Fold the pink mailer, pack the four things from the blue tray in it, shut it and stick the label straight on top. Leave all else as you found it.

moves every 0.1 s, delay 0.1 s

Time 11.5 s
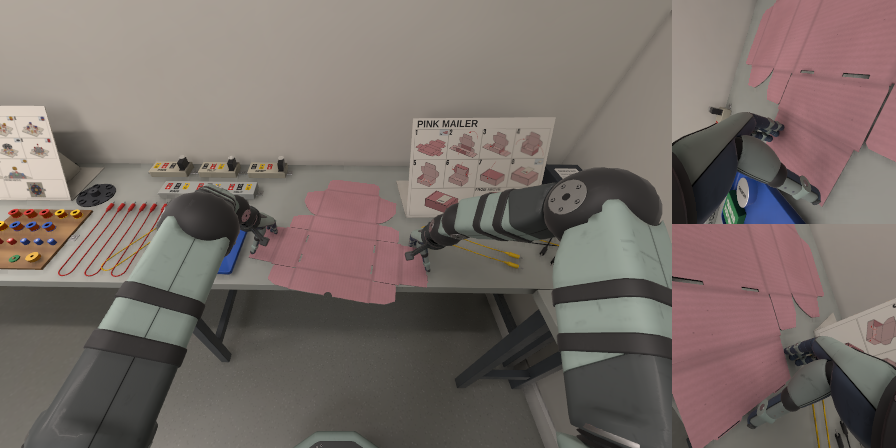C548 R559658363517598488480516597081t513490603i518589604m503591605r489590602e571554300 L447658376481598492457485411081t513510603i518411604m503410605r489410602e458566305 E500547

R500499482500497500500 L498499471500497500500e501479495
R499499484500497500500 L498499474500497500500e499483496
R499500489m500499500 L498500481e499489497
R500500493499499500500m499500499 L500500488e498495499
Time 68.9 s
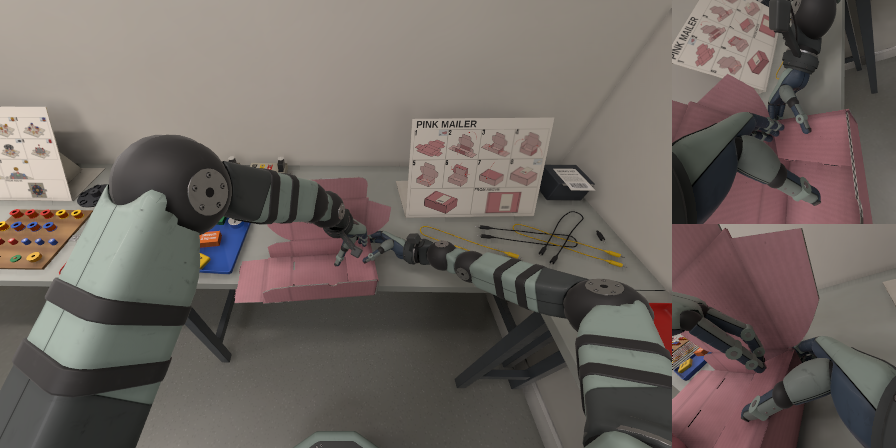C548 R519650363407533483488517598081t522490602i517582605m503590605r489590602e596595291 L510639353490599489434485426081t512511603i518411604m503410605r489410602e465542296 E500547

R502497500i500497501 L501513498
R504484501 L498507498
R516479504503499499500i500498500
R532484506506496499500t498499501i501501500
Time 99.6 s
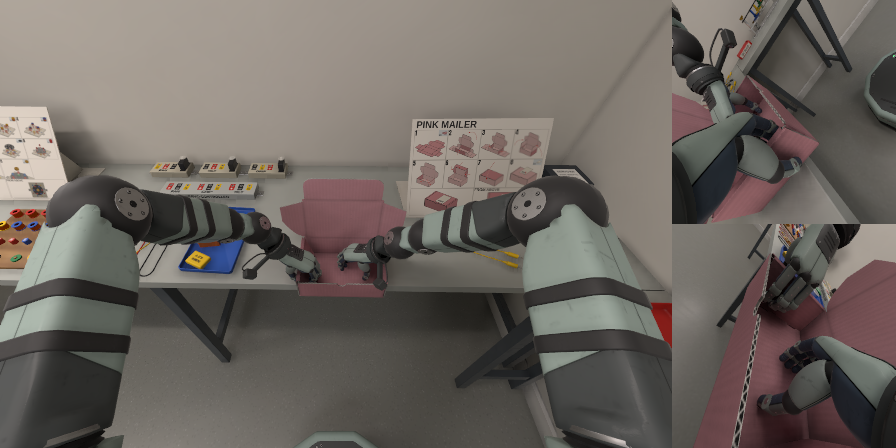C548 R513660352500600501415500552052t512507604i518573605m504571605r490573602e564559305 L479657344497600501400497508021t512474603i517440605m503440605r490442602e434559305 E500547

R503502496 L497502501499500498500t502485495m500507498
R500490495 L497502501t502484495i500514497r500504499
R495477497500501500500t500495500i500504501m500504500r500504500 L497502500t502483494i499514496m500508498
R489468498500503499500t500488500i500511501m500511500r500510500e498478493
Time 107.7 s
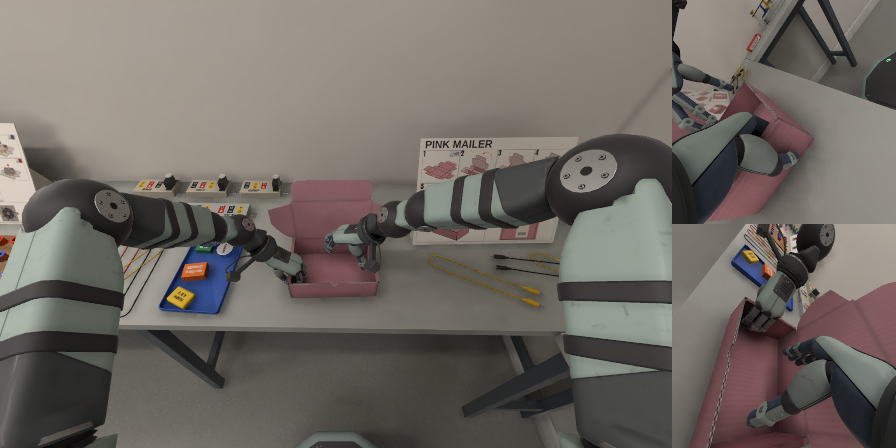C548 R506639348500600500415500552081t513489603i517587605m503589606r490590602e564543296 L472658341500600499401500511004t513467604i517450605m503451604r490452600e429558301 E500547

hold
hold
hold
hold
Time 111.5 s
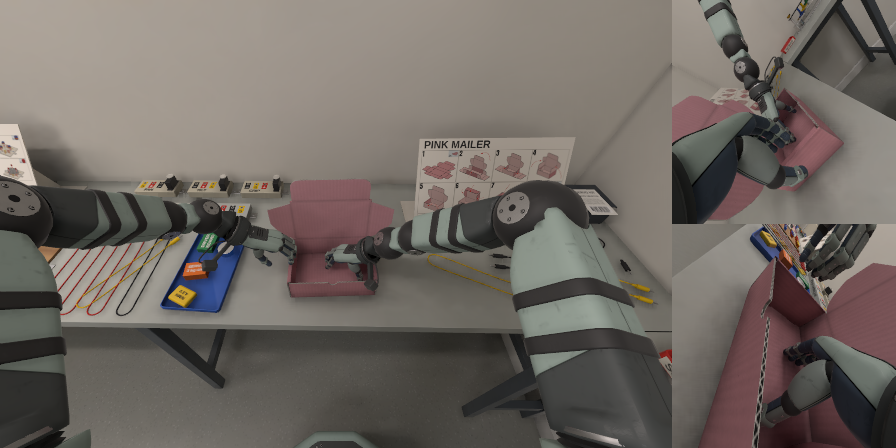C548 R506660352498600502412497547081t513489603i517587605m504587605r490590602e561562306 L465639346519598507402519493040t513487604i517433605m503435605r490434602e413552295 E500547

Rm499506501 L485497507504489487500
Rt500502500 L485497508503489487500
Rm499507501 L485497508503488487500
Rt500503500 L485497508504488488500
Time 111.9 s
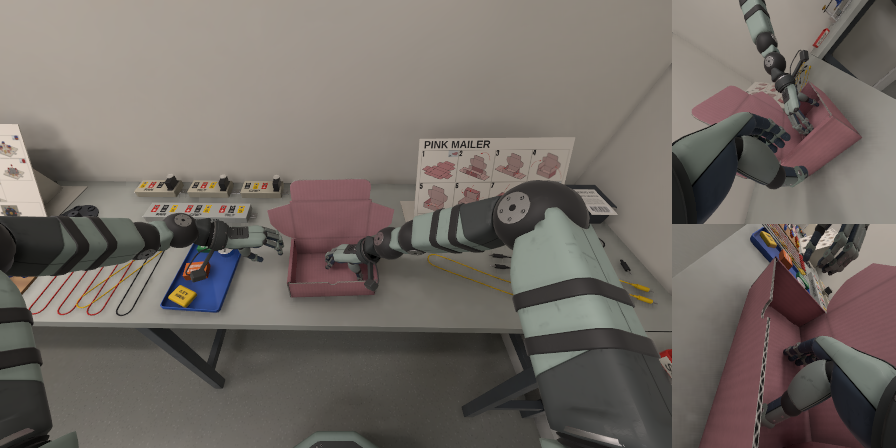C548 R506660352498600502412497547081t513489603i517587605m504588605r490590602e561562306 L459637350536592517410539478040t513487604i517434605m503435605r490434602e402559290 E500547

Rt500504501 L485497508504488488500
Rt500505501 L485498508503488487500
Rt500506501m499507500 L485498510503488487500
L486498514504489487500
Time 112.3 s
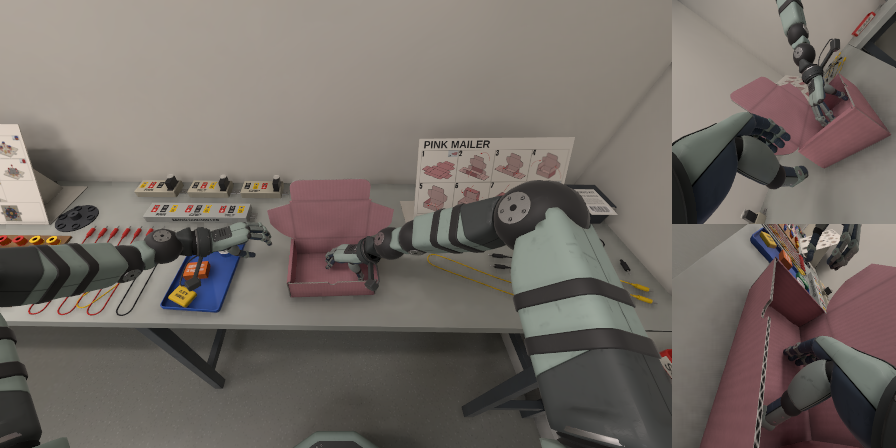C548 R506660353497600503412497546081t513489602i517587605m504588605r490590602e561562306 L453635354548582529425556465040t513487604i517434605m503435605r490434602e394567285 E500547

L489498523504490489500
L495498532503491491500
Rt500504501i500502499m500496501 L511498534501495494500
Rt500503501m500494502 L523499529500498498500
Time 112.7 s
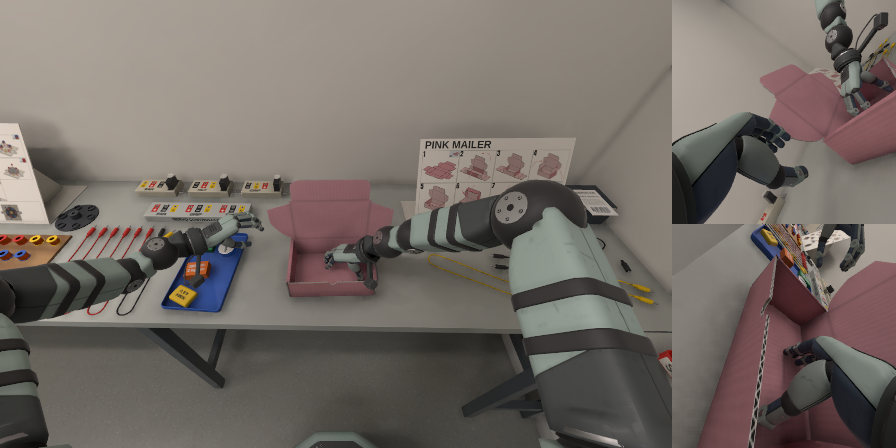C548 R507660353499600501412499547081t513491602i517588605m502598604r490590602e561561306 L448634364556572542442570458040t513487604i517434605m503435605r490434602e394577285 E500547

Ri500503499m501493502 L519500517
Rm501491502
Rm501490502
Ri501503499m501489502 Li501500500
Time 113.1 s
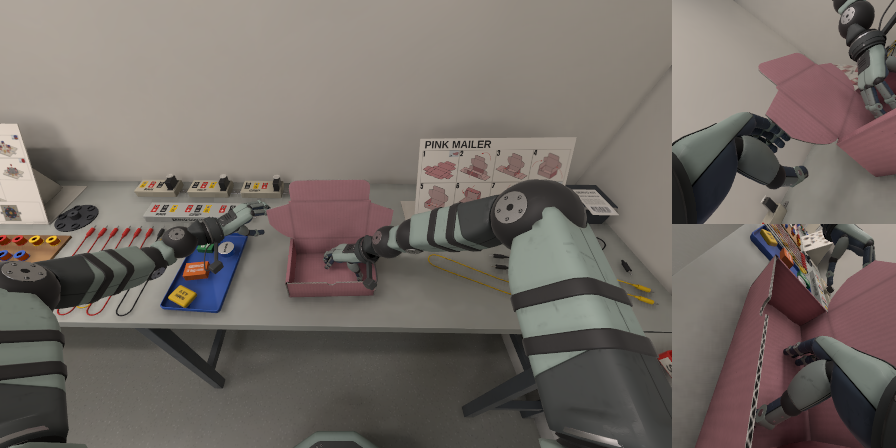C548 R506660352499600501412499547081t513490603i517589604m503597604r490590602e560561305 L454634372557571543444571457040t513487604i517434605m503435605r490434602e399581290 E500547

Ri501500500m501488502
Ri500499500m501487502
Rm501486503 L502499499
Rm501486502
Rm501486502
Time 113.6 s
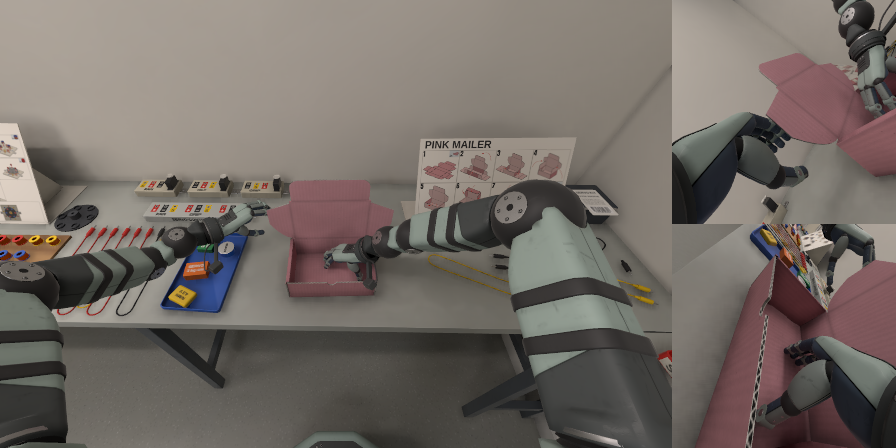C548 R506660352499600502412498547081t513490603i518589604m503594604r490590602e560561305 L455634372557571543444571457040t513487604i518434606m503435605r490434602e399580290 E500547

Rm501486502
Rm501486503
Li499500500
Rm501487503
hold
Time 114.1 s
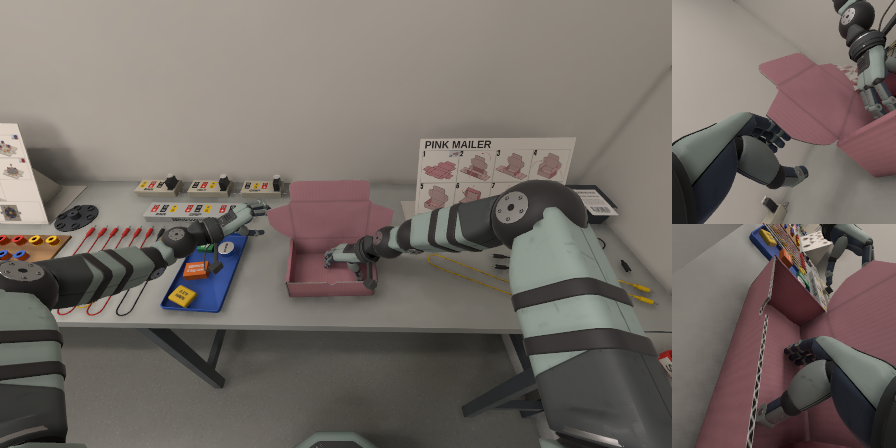C548 R506660353498600502412498547081t513490603i518589604m503589605r490590602e561561305 L455634372557571543444571457040t513487604i518434606m503435605r490434602e399580290 E500547

Rm501491502
Rm501493502 L502500493
Rm501495502 L504502479500501500500i501500499
Rm500496502 L509503469500500501500e485491487
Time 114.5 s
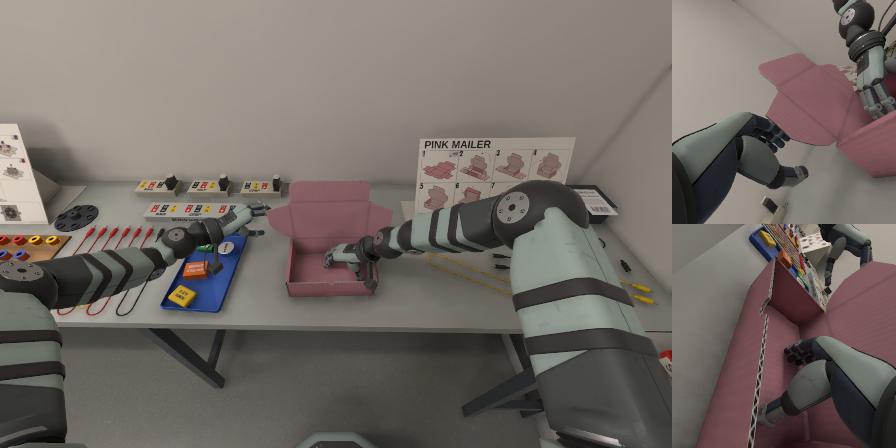C548 R506660352498600503412497547081t513490603i518589604m504585605r490590602e561561305 L455634370557571543444571457040t513487604i517435605m503435605r490434602e399580290 E500547

Rm500497502 L516502468500498501500e487491489
Rt499504500m500498502 L525500475500495500500i501499500
Rm501499502 L532499485500492500500
Rm501500502 L536499493500491501500i501498501
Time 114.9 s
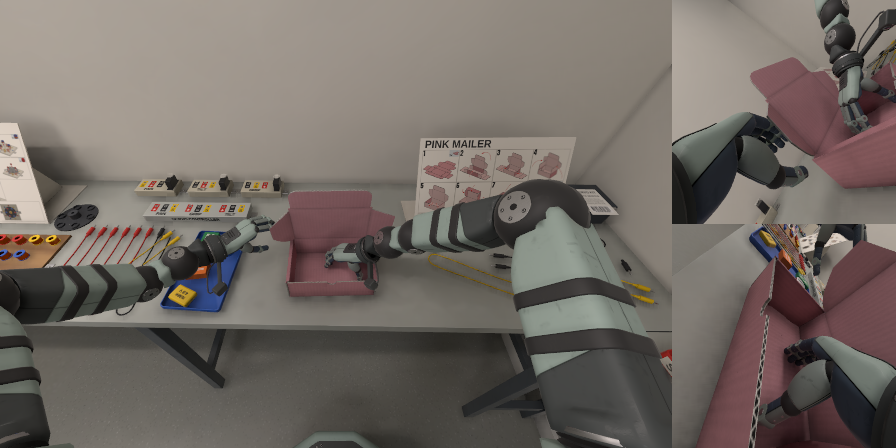C548 R506660353498600503412497547081t513491603i518589604m503585605r490590602e561561306 L461634358555570545446571455039t513487604i517436604m503435605r490434602e394575286 E500547

Rm501500502 L539500499500492501500
Rm501501502 L536500506500495500500i501497501
L530500512
Rm500502502 L523501516500499500500i500499500
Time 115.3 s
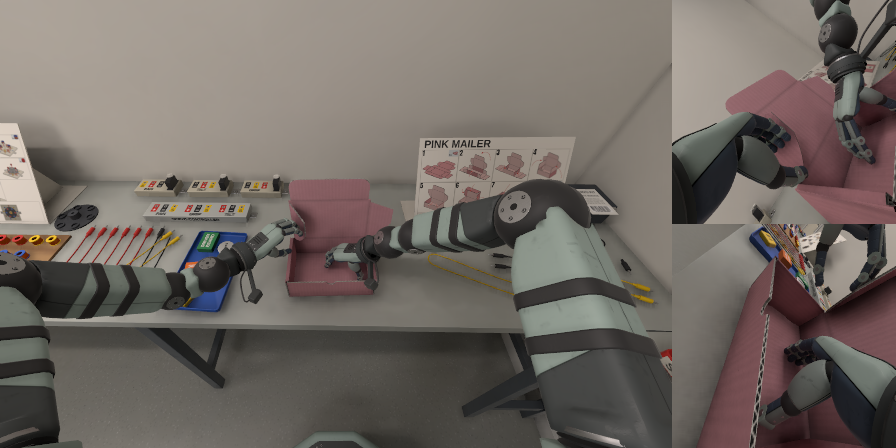C548 R506660353498600503412497547081t513492602i518589604m504586606r490590602e561561306 L476634358549571551451571449039t513487604i518435605m503436605r490434602e399575291 E500547

Rm500502501 L517502519m501498500
Rm500503501 L511502516i500501500m501499500
Rm500504500 L505501509r500497501
hold
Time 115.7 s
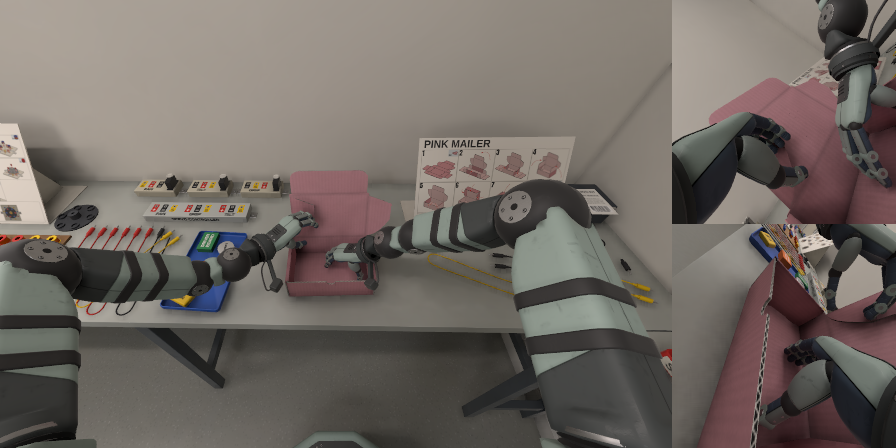C548 R506660353498600503412497547081t513493603i518589604m504587606r490590602e561561306 L483634364549570551451571449040t513487604i518434605m504434605r490436602e406576296 E500547

Rm500505500 Lr499496501
Lr499495501
Rm500505500
Rm500506500 Lr499494501
hold
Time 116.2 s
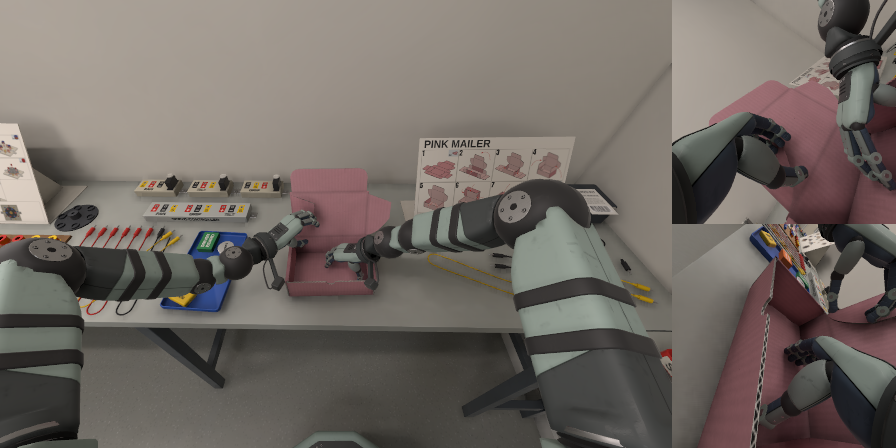C548 R506660353498600502412497547081t513493603i518589604m503587606r490590602e561561306 L484634365549571551451571449040t513487604i518434605m504434605r490436602e407576297 E500547

Rm500507500 Lr499494501
Lr500494500
Rm500508500 Lr500494500
Lr500494500
Rm500508499
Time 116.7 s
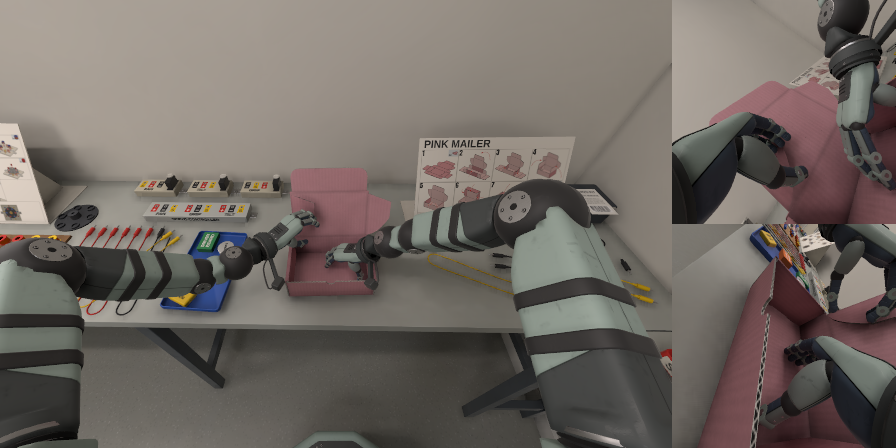C548 R506660353498600502412497547081t513493603i518589604m503588606r490590602e561561306 L484634365549571551451571449040t513487604i518434605m504434605r490434602e407576297 E500547

Rm500509499
hold
Rm500503500 Lr499496501
Rm500501500
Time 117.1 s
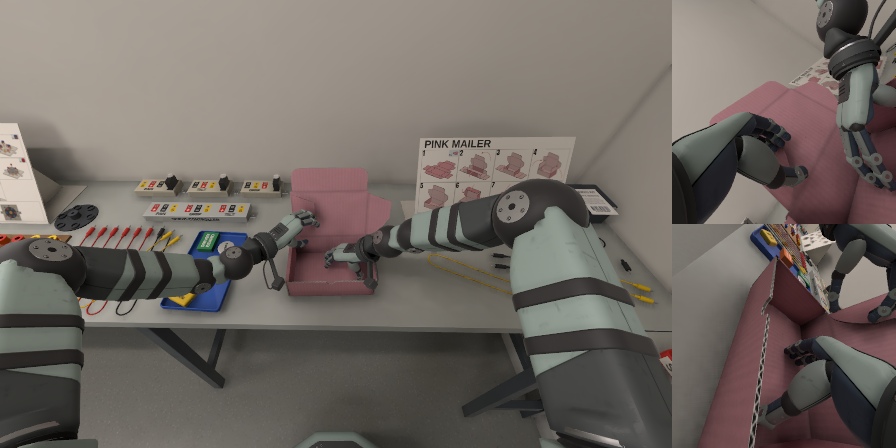C548 R506660353499600502412499547081t513493602i518589604m503594605r490590602e560561306 L484635365549571551451571449040t513487604i518434605m504434605r490433602e407576297 E500547

Rt500501501m500499501
Rm500497501
Rm500495501 Lr499497501
Rm500494501
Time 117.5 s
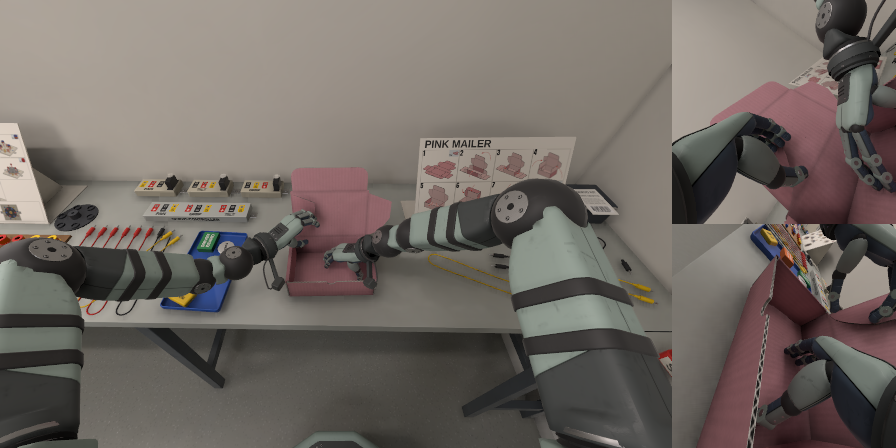C548 R506660353499600501412499547081t513492603i518589604m503596604r490590602e560561306 L484635365549571551451571449040t513487604i518434605m504434605r490433602e407576297 E500547

Rm500493501 Lr499498500
Rt501503500m501492502
Rm501491502
Rt501504501m501490503 Lr499498500
Rm500489503 Lr499498500
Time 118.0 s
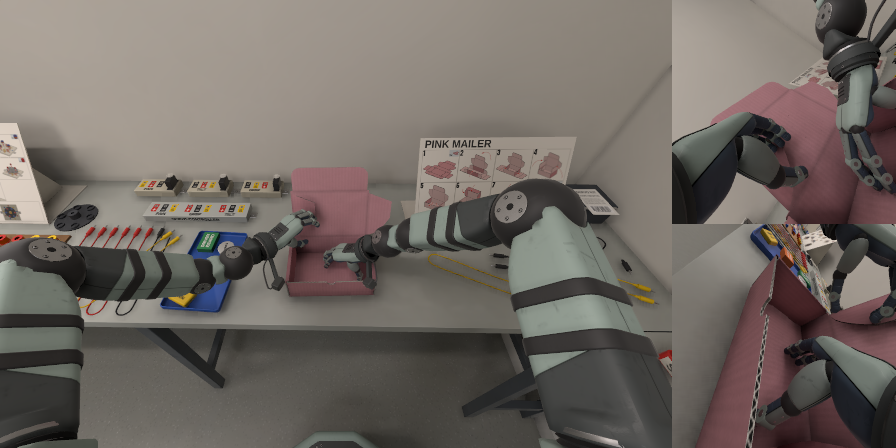C548 R506660352500600501412499547081t513491602i518589604m503595604r490590602e560561305 L484634365549571551451571449040t513487604i518434605m504434605r490433602e407576296 E500547

Rm500488503 L493500495r499499500
Rm500488503 L479499483
L467499478
Rm500488503 L460499483e472498476
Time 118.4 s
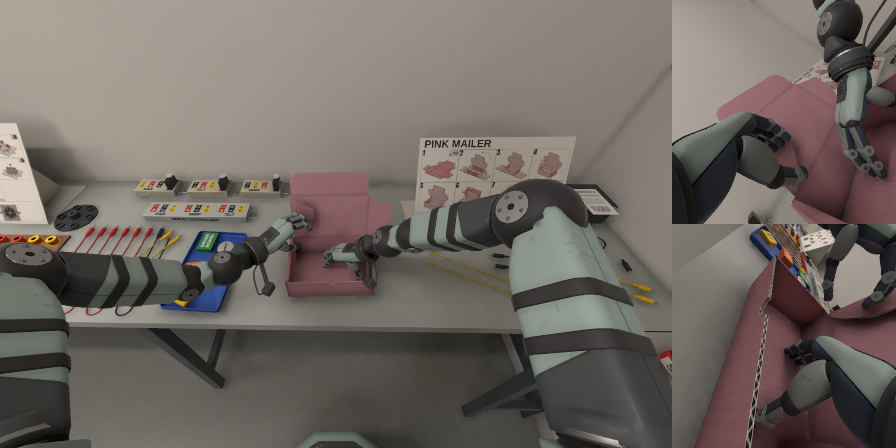C548 R506660352499600502412498547081t513491603i518589604m503593605r490590602e560561305 L477634360549571551451571449040t513487604i518434605m504434605r489432602e403575293 E500547

Rm501487502 L460500492500503500500r500501500e476500478
L464501502500507500500r501501500
Rm501486502 L474501506500508500500r501502500
Rm501486502 L488501503
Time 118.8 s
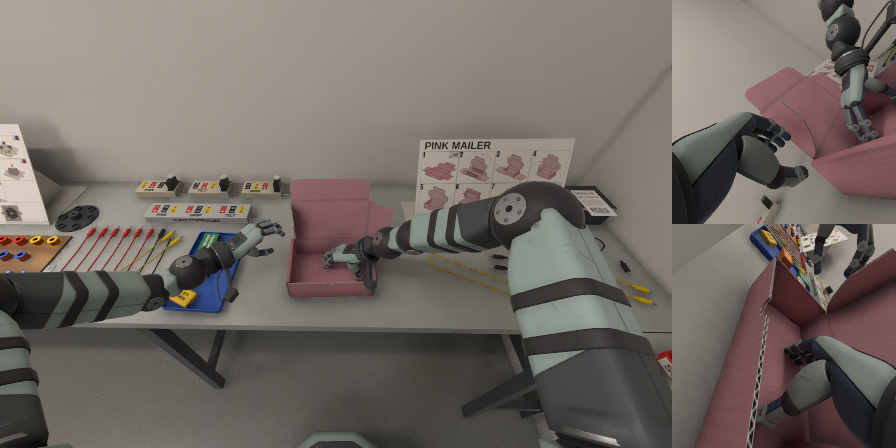C548 R506661353499600502412498547081t513490603i518589604m503592605r490590602e561562306 L461635358552570549448571452040t513487604i518434605m504434605r489433602e394575285 E500547

hold
Rt500504500m501485502
hold
Rt500504501
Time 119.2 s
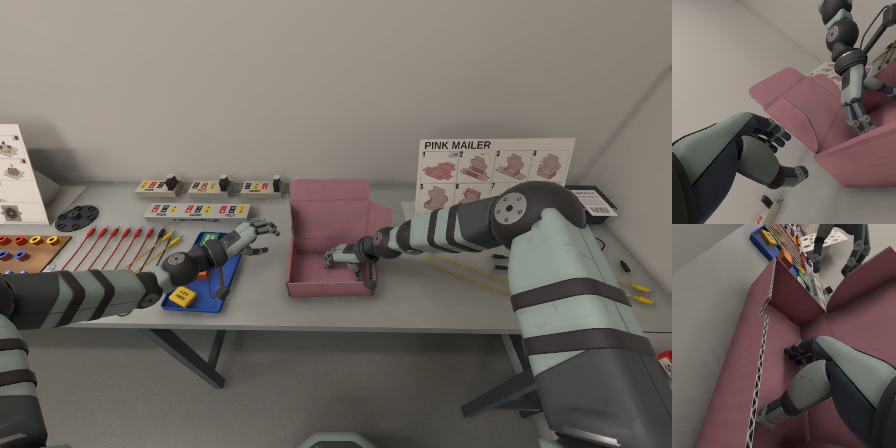C548 R506661353499600502412498547081t513491602i518589604m504590605r490590602e560562306 L459635358553570547447571454040t513487604i518434605m504434605r490434602e393576284 E500547

Rm500487502
Rt499506503i500497501r500499500
R503501496498501498500t499513503i500491502m500493501r500496500
R501487496498502498500t499516502i500488502m500492501r500492500
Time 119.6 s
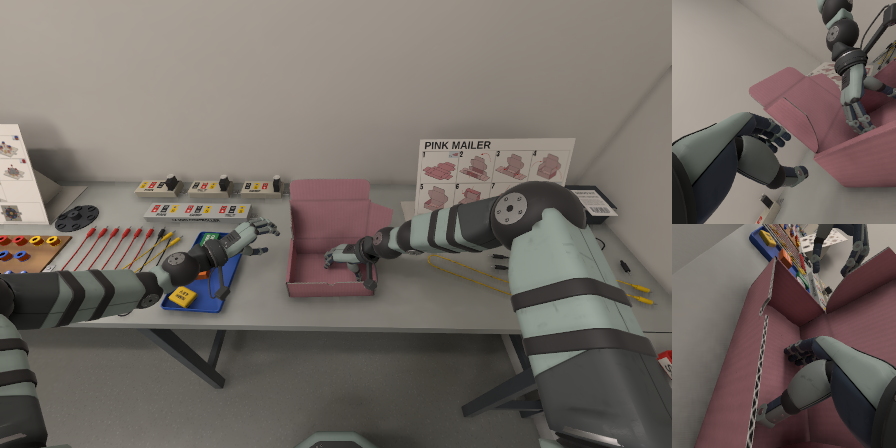C548 R506661352498600502412498547081t513491604i518588604m503587605r490589602e561562306 L459635358553570547447571453040t513487604i518434605m504434605r490434602e393576284 E500547

R498471498t500513500i500487500m500491500r500490500 L504497491496502505500
R498458498t500508500i500489500m500492500r500489500 L509494478492504510500
R503455496500500501500t500507500i500490500m500490500r500489500e510472488 L512492471491505513500
R508457497501501503500t500504500i500495500m500489500r500489500e516476487 L512494470490505514500
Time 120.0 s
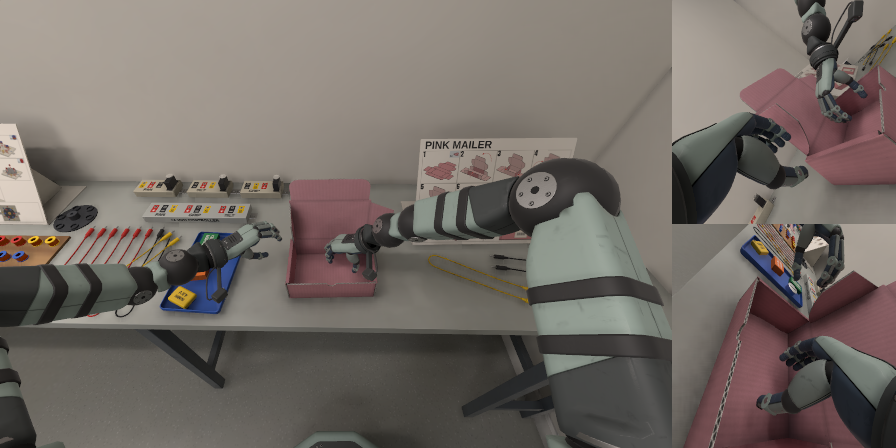C548 R506647351500600501412499548054t512507605i518572605m503575606r490577602e561552302 L461634351548579539439562450040t513487604i518434605m504434605r490434602e392569281 E500547

R520468497504501507500i500495500m500495500r500495500e529484487 L515496476489505514500
R533481495507502512500t500503500m500496500r500495500e545496487 L518498484489505514500
R541489493508502515500t501510498i500494499m500497499r500496500e554506485 L525502493489504515500
R543491492509502515500t500499500i500499500m500499500r500499500e555512482 L531506502490503515500
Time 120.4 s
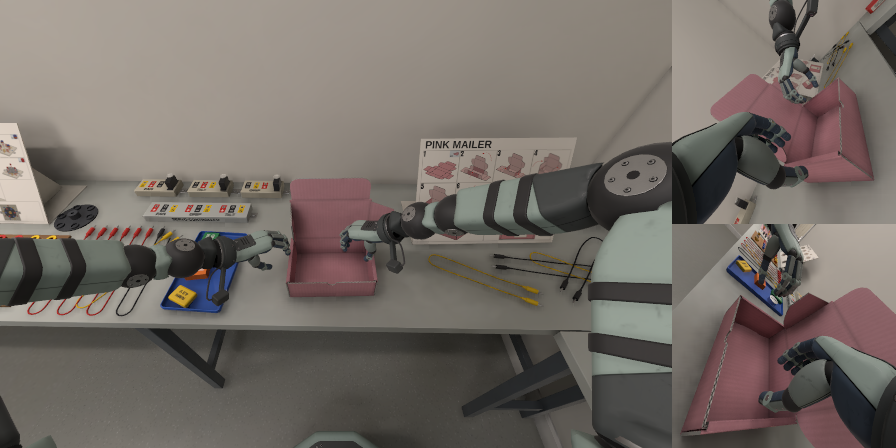C548 R516635350487599508415484550042t512512605i518566605m503567606r490568602e574544296 L468633343532592523425539447040t513487604i518434605m504434605r490434602e395555281 E500547

R541493496509503515500t500499500m500499500r500499500 L534508509490503515500
R536496501508502515500r500499500 L534509513490504514500
R532499508508502515500 L533515514491503513500
R530501514509502515500 L530522513492502512500
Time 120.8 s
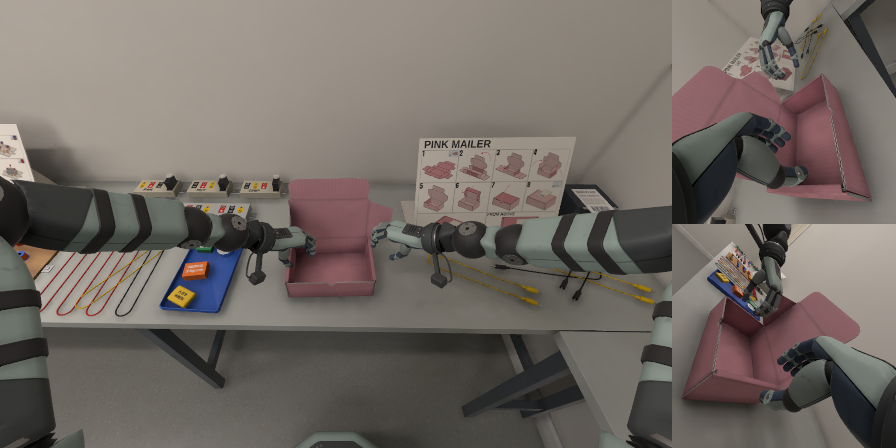C548 R531632350465591522423459548040t513513605i518565605m503566605r490567602e595551288 L480637347511599507416513447040t513487604i518434605m504434605r490434602e414546292 E500547

R529503518510502515500 L521531508495502509500
R527503521510502515500 L509537502
R521503529509502513500 L501539499
R512502538507501510500 L498534499
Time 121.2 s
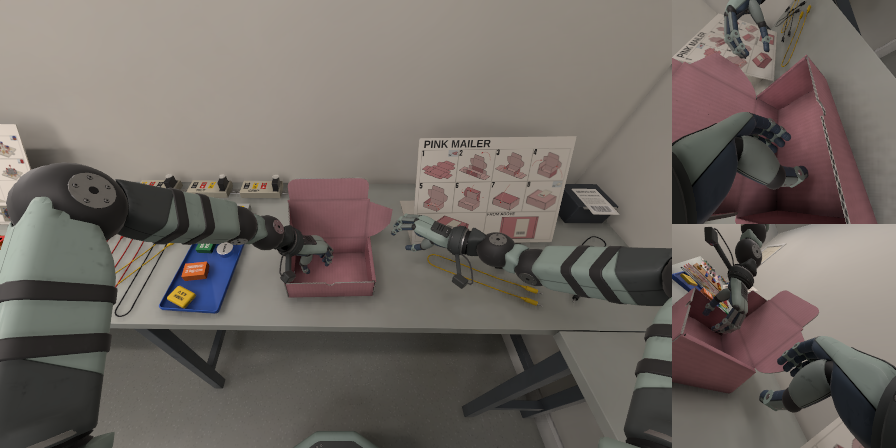C548 R543633359447577536436436543040t513513605i518566605m503566605r490566602e604567285 L487652349500600500414500449040t513487604i518434605m504434605r490434602e430553301 E500547

R495501539504501506500 L498528499500500500500
R478500531 L499520499
R479498519 L498514498
R491500508500500500500 Li499498500m499500500
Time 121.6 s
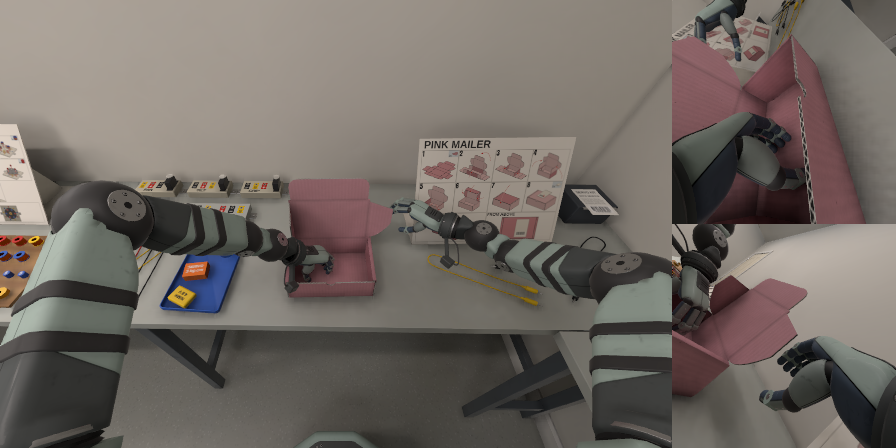C548 R540633374441571539441429539040t513513605i518566605m503566605r490566602e597581293 L488660351500600501414501449042t513490604i518436605m504434605r490434602e433561305 E500547

L497514497t499496500
Li499497500
Lt500495501
Lt500494501i500496501
